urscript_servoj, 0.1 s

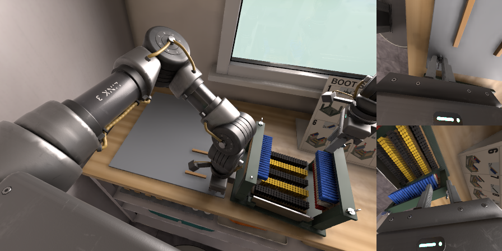R joints 114 25 -127 89 -64 22 -106, 582 -257 181, 0 0 -100, 98 -19 0, 35. L joints 93 -1 -120 110 -61 -7 114, 390 34 23, 0 1 -100, 100 10 0, 14. Torso joints 737. Base. Camera 122 30 630, 61 25 -76, 38 -93 0
servoj([1.9826, 0.4340, -2.2196, 1.5588, -1.1101, 0.3767, -1.8570]) # right
rq_move(173) # right
servoj([1.6205, -0.0194, -2.0955, 1.9233, -1.0622, -0.1262, 1.9953]) # left
rq_move(223) # left
set_torso([0.737])
set_base([0.000, 0.000, 0.0000])

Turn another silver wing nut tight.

servoj([1.9660, 0.4581, -2.2115, 1.4971, -1.1403, 0.3844, -2.0594]) # right
rq_move(172) # right
servoj([1.6212, -0.0210, -2.0948, 1.9205, -1.0631, -0.1230, 1.9947]) # left
rq_move(255) # left
set_base([0.000, 0.000, -0.0002])
